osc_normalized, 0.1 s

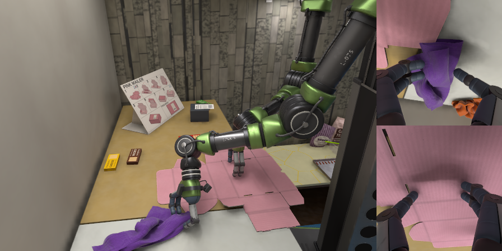R 405 -11 20, 8 4 -100, -25 97 1, 85, tips 0 -51 145, 12 50 146, -12 51 146. L 589 296 15, 28 20 -94, -56 83 0, 51, tips 0 35 132, 12 -33 133, -12 -33 133. Base. Camera 475 894 643, 11 -89 -43, -99 -11 -4

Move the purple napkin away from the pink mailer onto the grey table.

[0.000, 0.000, 0.000, 0.000, 0.000, 0.000, -0.37, 0.000, 0.000, 0.000, 0.000, 0.000, 0.000, 0.000, 0.000, 0.000, 0.005, 0.003, -0.011, 0.000, 0.000, 0.000, 0.32, 0.000, -0.011, 0.002, 0.000, 0.013, 0.001, 0.000, 0.013, 0.001, 0.000, 0.000, 0.000]
